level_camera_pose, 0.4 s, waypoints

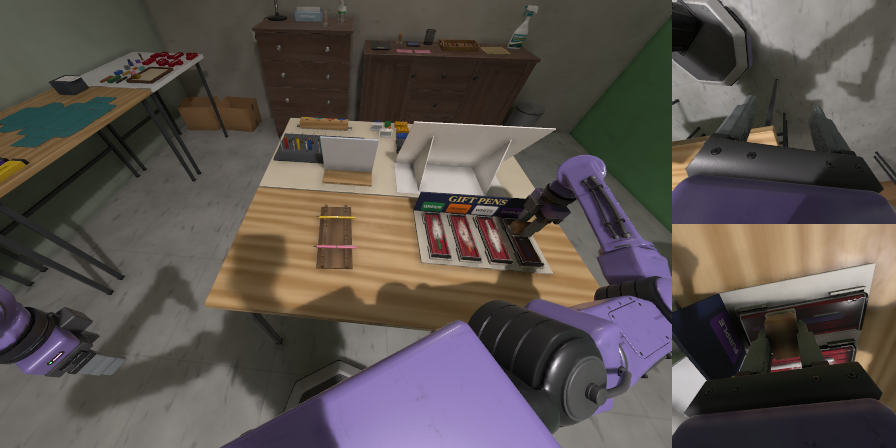R 591 556 429, -1 100 -1, -9 -2 -100, 37. L -436 472 71, 0 100 1, -89 0 46, 75. Base. Head -24 52. Camera 614, 0 78 62, 100 0 0
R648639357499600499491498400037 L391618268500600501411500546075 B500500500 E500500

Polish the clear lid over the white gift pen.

R632639369500600499491499400027 L391618268500600500412500547075 E502500
